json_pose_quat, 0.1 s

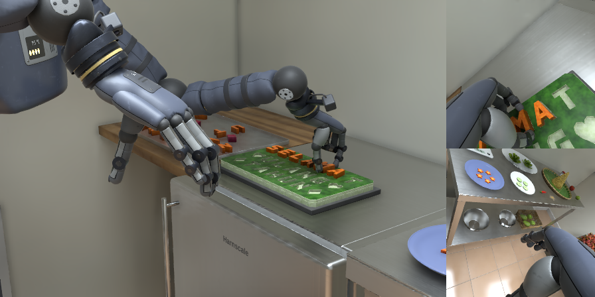R 473 -387 252, 0 0 -100, 100 0 0, 96, tips 15 -12 123, 21 106 124, 4 106 125, -13 107 122, -28 104 102. L 638 304 45, 0 -1 -100, -70 -72 1, 22, tips 15 -21 125, 15 -70 125, 7 -45 63, -10 -42 56, -22 -41 51. Base. Camera 696 -1068 510, -20 93 -30, 98 21 -2
{"right": {"position": [0.473, -0.387, 0.252], "rotation": [0.000, 0.707, 0.707, 0.000], "gripper": 0.096, "thumb": [0.015, -0.012, 0.123], "index": [0.021, 0.106, 0.124], "middle": [0.004, 0.106, 0.125], "ring": [-0.013, 0.107, 0.122], "little": [-0.028, 0.104, 0.102]}, "left": {"position": [0.638, 0.304, 0.045], "rotation": [0.004, 0.927, -0.375, -0.001], "gripper": 0.022, "thumb": [0.015, -0.021, 0.125], "index": [0.015, -0.070, 0.125], "middle": [0.007, -0.045, 0.063], "ring": [-0.010, -0.042, 0.056], "little": [-0.022, -0.041, 0.051]}, "base": [0.000, 0.000, 0.000]}

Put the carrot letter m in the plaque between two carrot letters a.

{"right": {"position": [0.473, -0.386, 0.252]}, "left": {"position": [0.638, 0.305, 0.049], "gripper": 0.026, "thumb": [0.015, -0.018, 0.125], "index": [0.015, -0.074, 0.125], "ring": [-0.010, -0.041, 0.056], "little": [-0.021, -0.041, 0.052]}}
